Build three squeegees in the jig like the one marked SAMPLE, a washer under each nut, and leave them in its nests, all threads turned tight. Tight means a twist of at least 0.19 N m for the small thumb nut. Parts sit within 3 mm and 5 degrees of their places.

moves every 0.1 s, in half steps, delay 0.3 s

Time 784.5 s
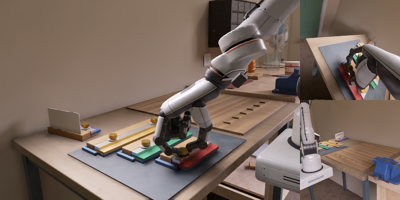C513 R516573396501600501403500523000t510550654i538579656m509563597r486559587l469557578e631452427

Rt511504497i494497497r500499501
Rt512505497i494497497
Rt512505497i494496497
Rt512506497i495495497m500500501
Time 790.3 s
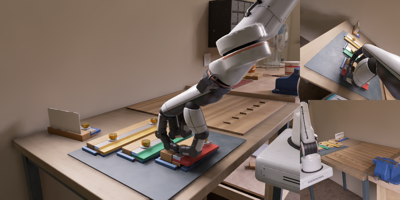C513 R515572394500600501426499567000t532557649i530575652m509564589r486561580l469559572e620452420

Rt497516493i502484492
R512506507t497515493i502485492
R512504509t496506496i501494496m500499505r500499502l501498503
Rt495491501i499509501m500498510r500498505l501498504
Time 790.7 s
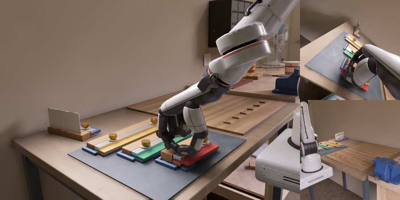C513 R515572394500600501426499567000t531558651i528575653m509564589r486561580l469559572e620452420

Rt494483504i497517502m499499509r500497512l500498508
Rt493481505i497519503l500498506
Rt493484504i497514502m500500503l500499503
Rt497494500i499504501m500500503r500500503l501500502
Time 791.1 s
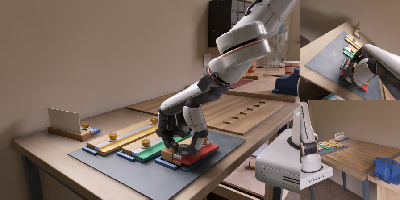C513 R516572394500600501426499568000t529551653i526583655m509562598r486558586l469557577e620452420

Rt500501499i500499501m500500506l501500502
R504502498500496502500i500497500l501500502
R504502498500486502500t501503499l500500503
R504504500500474500500m500500501l500500502
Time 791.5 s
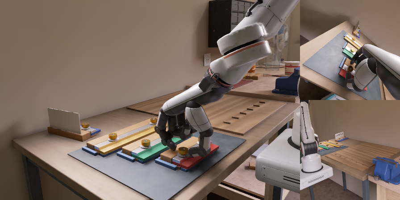C513 R516572395500600501426500568020t523538655i524595657m509562603r486557593l470556582e620452421

R504504502500458500500
R506504502498448500500
R508502504498444500500
R508502502498446500500
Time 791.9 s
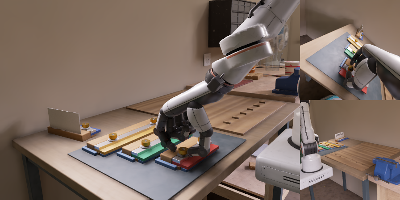C513 R516573395500600501415499552016t524541654i524593657m509562605r486557593l469556584e625452423

R506500500498458502500
R504500500498474502500
R504502500500488502500
hold
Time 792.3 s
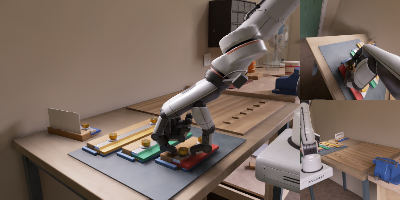C513 R517573396500600500401500516016t524541654i524593657m509562605r486557593l470556584e633452427

hold
hold
hold
hold
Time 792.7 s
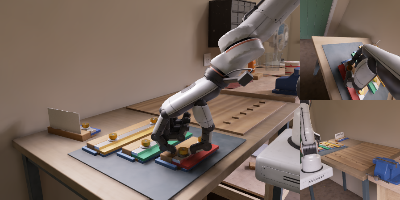C513 R517573397500600500401500511016t524541654i524593657m509562605r486557593l470556584e634452428

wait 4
R506504498500500498500
hold
R504504498
hold
hold
Rt500501500i500497500
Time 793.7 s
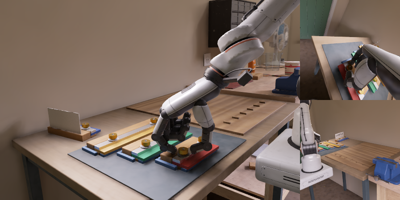C513 R517573397500600500401500511016t524541654i524593657m509562605r486557593l470556584e634452428

Rt501504500i501494500
hold
Rt500503500i501494499
Rt500502500i500499499
Rt500502500
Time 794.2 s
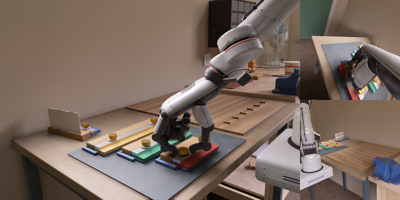C513 R517573397500600500401500511011t525544655i525589657m509562605r486557593l470556584e634452428

Rt500498500i500499500
Rt500505497i501491496m500500498r500500498l501500499
Rt501511495i502486494m500499495r500500496l501501496
Rt501509496i502490495r500500496
Rt501510497i502489496m500500495r500500496l501501496
Rt501511496i502488495m500500495r500500496l501501497
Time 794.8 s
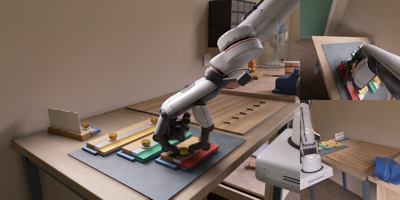C513 R517573397500600500401500511007t524546654i525586656m509562604r486557592l470556583e634452428

Rt501512496i502487495r500500496l500501497
Rt502514494i503485493m500500496r500501496l500500497
Rt502516493i503483492m500500496r499501496l500501497
Rt503519491i504481489m500500496r499501496l500501497
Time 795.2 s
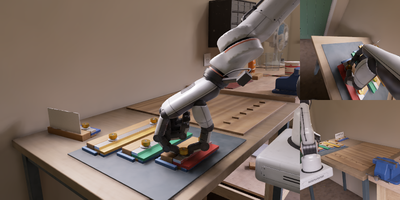C513 R517573397500600500401500511006t524546654i525585656m509561597r486557587l470558578e634452428

Rt502521490i504479488m500501496r499501496l500501497
Rr500501497
Rt503521490m500502498r500502498l500501498
Rm500502498
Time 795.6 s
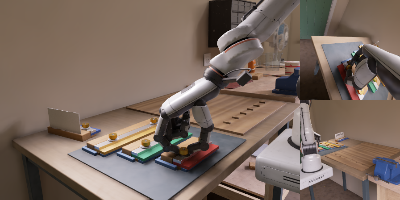C513 R517573397500600500401500511005t525547654i526585656m509561592r486558582l469559574e634452428

R506504494502500500500
R506502494502508500500
R506502496500518500500
R504502496500522500500
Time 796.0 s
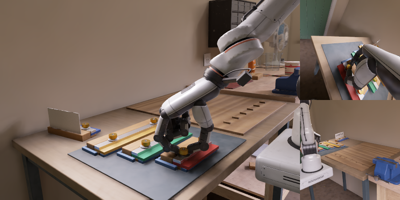C513 R517573397500600500401500512005t525548653i525585656m509564589r486560580l469560572e634452428

R504502494502522500500
R504502494502522500500
R504502494500522500500
R504502494500522500500
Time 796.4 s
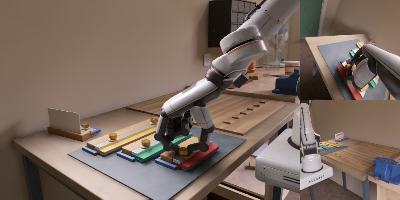C513 R517573397500600500404500527004t524548653i526583656m509564589r486560580l469560572e632452427

R502502494502522498500
R502502496502524498500
R502500494500524500500
R502500494500522500500
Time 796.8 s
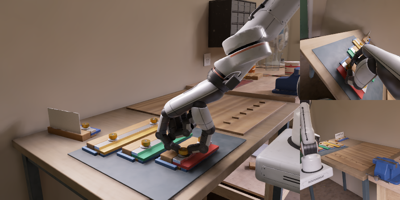C513 R517573397500600500410500543004t522549653i526583655m509564589r486560580l469560572e629452426

R502502496502522500500
R502502496502524500500
R502500494500524498500
R502500494500524498500
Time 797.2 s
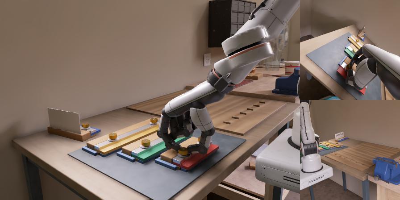C513 R518573397499600500418499557003t520549653i526583655m509564589r486560580l469560572e625452424

R502500494500524500500t509519491i503481490r500501499
R500500494502518500500
R498500492502510500500t507519492i504481491
R496502490500508498500
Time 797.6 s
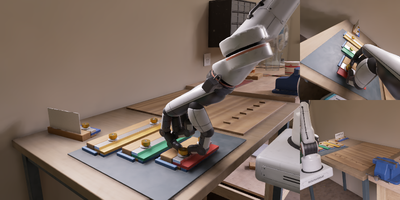C513 R518573397500600500430500571000t520551652i526581654m509564589r486560579l469560572e621452421

R496504492500508498500
R496506492502506498500t506516493i503483492
R496506490502508498500
R496506490502512498500
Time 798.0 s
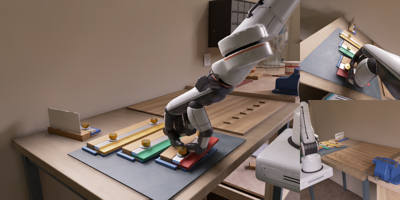C513 R519573398500600500435500576000t521555651i527576653m509564589r486561579l469560572e620452420

R497506488500518500500t507516493i502483492
R499504486500522500500i502483492
R499504486502522498500t508514494
R499506486502522498500t508514493i502482491
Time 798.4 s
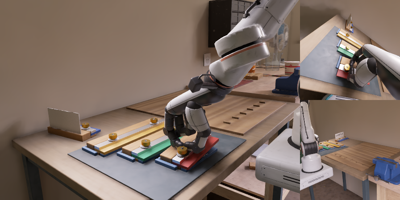C513 R518573398499600500443500582000t519560650i528574653m509564589r486561579l469560572e617453418

R499506488502522498500t509515493
R499506488502514498500t509515493
Ri503482490
Ri503481490
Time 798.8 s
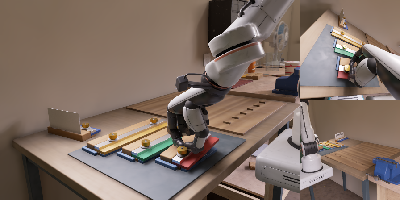C513 R519572398499600500458500591000t518561651i528573654m509564589r486561579l469560572e613453415

Rt509515492
Rr499501500
Rt508508495i502489493m500500503r500499502l501499502
R499506488t505494500i499505499m500499506r500498505l501498505
Rt505482505i497517502m500496511r500498509l502495508
Rt506479506i497518503m500498512r500498507l501497509
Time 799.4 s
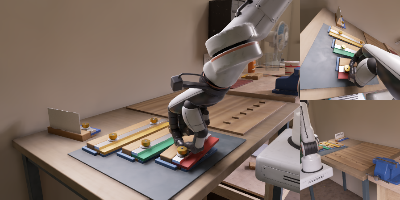C513 R519572398499600500460500592000t518561651i527573654m509564589r486561580l469560572e613453415

Rt508477507i497516504
Rt508486503i499506501m500502505r500500503l500501504
Rt502498499i500501500m500501503r500500503l500500503
R504500500500498500500t499504498i500499500r500500503
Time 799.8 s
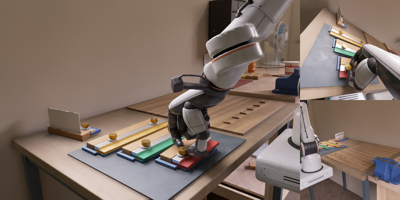C513 R518573396500600500460500592015t523540656i524592656m509561603r486558589l470555582e612454414

R502502500500488500500t498506498r500500503
R502502500500476500500r500499502
R502502500500460500500
R502500500500446500500
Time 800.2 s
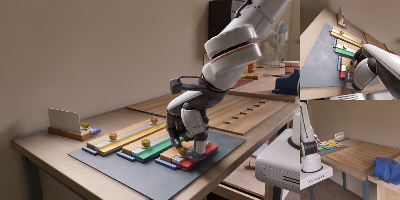C513 R518573396500600500456500590017t525539655i524593656m509562605r486558592l469555585e612454415

R502500500498438502500
R502500498498438502500
R504500500498438502500
R502500500498438502500
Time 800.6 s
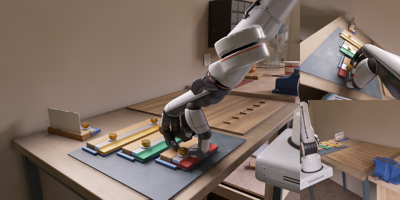C513 R517573397501600500426500568015t524541655i524593657m509562605r486557593l469555585e621452421

R502500500498440502500
R504500498498442502500
R504500496498452502500
R504502494498464502500
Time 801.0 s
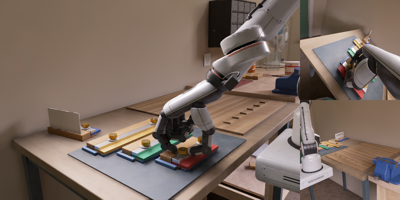C513 R517574397501600500404501527015t524541655i524593656m509562605r486557593l469555585e631452427

R502504494498478502500
hold
hold
hold
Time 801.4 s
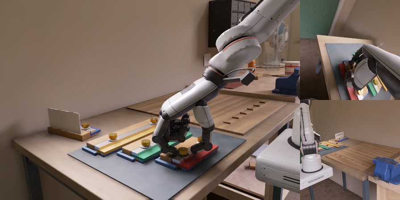C513 R517573396501600500400501499015t524541655i524593657m509562605r486557593l469555585e635452428

hold
hold
R504504496
R504502496
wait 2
